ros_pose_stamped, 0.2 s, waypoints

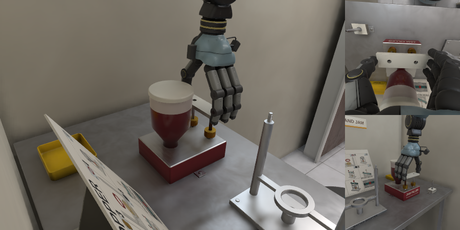R 714 -32 948, 6 4 -100, -42 91 1, 132, tips 0 -78 177, 30 74 179, 0 77 179, -30 73 179. Camera 911 572 1268, -16 -85 -50, -98 18 1
pose: {position: {x: 0.7137, y: -0.0318, z: 0.9476}, orientation: {x: -0.217, y: 0.976, z: 0.012, w: 0.032}}
gripper: {position: 0.1320}
thumb: {thumb_x: 0.0000, thumb_y: -0.0779, thumb_z: 0.1770}
index: {index_x: 0.0303, index_y: 0.0736, index_z: 0.1790}
middle: {middle_x: 0.0000, middle_y: 0.0774, middle_z: 0.1788}
ring: {ring_x: -0.0303, ring_y: 0.0733, ring_z: 0.1791}

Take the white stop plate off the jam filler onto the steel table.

pose: {position: {x: 0.7014, y: -0.0313, z: 0.9631}, orientation: {x: -0.217, y: 0.976, z: 0.014, w: 0.029}}
gripper: {position: 0.1171}
thumb: {thumb_x: 0.0000, thumb_y: -0.0705, thumb_z: 0.1781}
index: {index_x: 0.0303, index_y: 0.0720, index_z: 0.1791}
middle: {middle_x: 0.0000, middle_y: 0.0719, middle_z: 0.1788}
ring: {ring_x: -0.0303, ring_y: 0.0727, ring_z: 0.1792}
